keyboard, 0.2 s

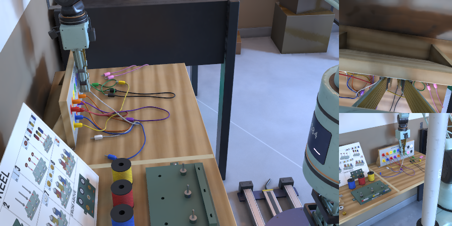R -316 691 1223, 1 100 0, -11 0 99, 11. Base. Camera 766, -1 56 83, 100 2 0

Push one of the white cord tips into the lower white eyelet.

> d1 w1 z15
